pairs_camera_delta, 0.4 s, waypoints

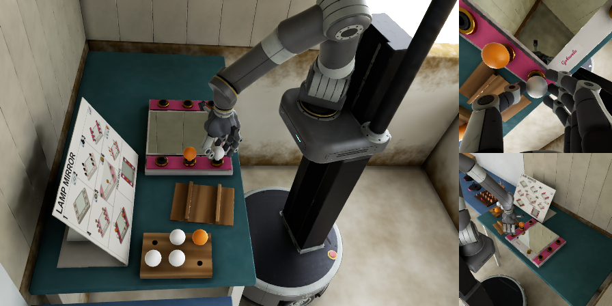R -39 -8 1352, -11 67 73, 73 -44 52, 41, tips 0 -30 176, 30 26 178, 0 34 178, -30 28 178. Base. Camera 1923, 11 -67 -73

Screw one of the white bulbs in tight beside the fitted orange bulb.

position x=-1 y=-1 z=+2 rotation rx=-6.0 ry=+35.6 rz=+38.8 grip=-4 thumb thumb_x=+0 thumb_y=+3 thumb_z=+0 index index_x=+0 index_y=+0 index_z=+0 middle middle_x=+0 middle_y=-2 middle_z=+0 ring ring_x=+0 ring_y=+0 ring_z=+0 | base forward=+0 left=+0 turn_left=+0.0
